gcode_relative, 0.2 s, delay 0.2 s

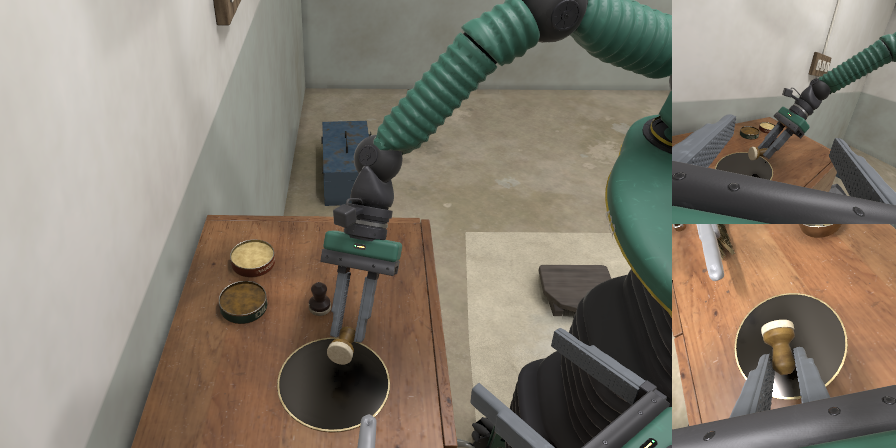R 580 142 61, 10 61 -79, 99 -16 0, 25. L 373 338 255, 68 -73 -7, -73 -68 0, 110. Camera 504 747 767, 12 -77 -63, -99 -14 -1

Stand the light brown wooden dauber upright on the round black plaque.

T1 G91 G1 X-0.2 Y-0.5 Z-0.5 A0.0 B0.0 C0.0 S21.3
